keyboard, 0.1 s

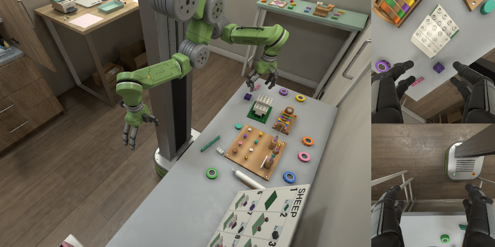R -181 684 529, 0 100 0, 58 0 81, 126, tips 18 -74 147, 18 74 147, -18 74 147, -18 -74 147. L 365 674 816, 0 100 0, -98 0 -19, 78, tips 19 47 146, 18 -47 146, -18 -47 146, -18 47 147. Base. Camera 786, 0 76 65, 100 0 0

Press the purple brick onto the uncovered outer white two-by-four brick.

L> a7 f5 w5 q8 x1
